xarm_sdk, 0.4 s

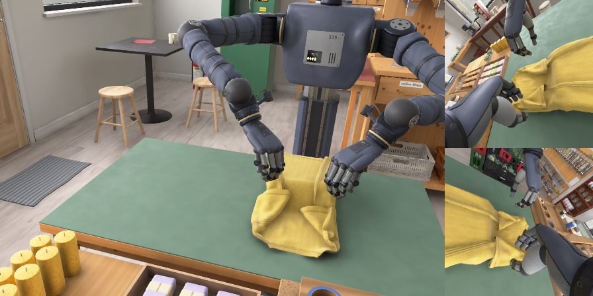R 598 -70 120, 0 0 -100, 47 88 0, 30, tips 15 24 124, 21 69 125, 4 70 125, -12 70 121, -28 71 110. L 611 123 119, 1 0 -100, -53 85 0, 30, tips 15 -25 125, 21 -69 126, 4 -70 125, -13 -70 122, -28 -72 109. Base. Camera 1445 77 583, -86 -28 -43, -32 95 3
right.set_servo_cartesian([598.2, -70.2, 119.5, 179.9, 0.2, 152.1])
right.set_gripper_position(266)
right.move_thumb(14.6, 24.4, 124.2)
right.move_index(21.0, 69.4, 125.4)
right.move_middle(3.9, 69.5, 125.0)
right.move_ring(-12.3, 70.0, 121.3)
right.move_little(-27.8, 71.4, 109.5)
left.set_servo_cartesian([610.7, 122.8, 119.2, -179.9, 0.4, -148.0])
left.set_gripper_position(262)
left.move_thumb(14.9, -24.6, 124.5)
left.move_index(20.9, -68.7, 125.6)
left.move_middle(3.8, -69.6, 125.4)
left.move_ring(-12.6, -69.8, 121.8)
left.move_little(-27.9, -71.7, 109.2)
base.move(0.0, 0.0, 0.0)

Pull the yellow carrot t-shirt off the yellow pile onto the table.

right.set_servo_cartesian([595.0, -73.1, 114.1, 176.8, -0.3, 154.1])
right.set_gripper_position(278)
right.move_thumb(14.6, 23.4, 124.2)
right.move_index(21.0, 70.4, 125.5)
right.move_middle(3.9, 70.5, 125.0)
right.move_ring(-12.3, 71.0, 121.3)
right.move_little(-27.8, 72.4, 109.5)
left.set_servo_cartesian([607.5, 119.9, 115.2, -179.5, 0.1, -150.0])
left.set_gripper_position(263)
left.move_thumb(15.0, -24.6, 124.6)
left.move_index(20.9, -68.4, 125.6)
left.move_middle(3.8, -69.6, 125.3)
left.move_little(-27.8, -71.5, 109.2)
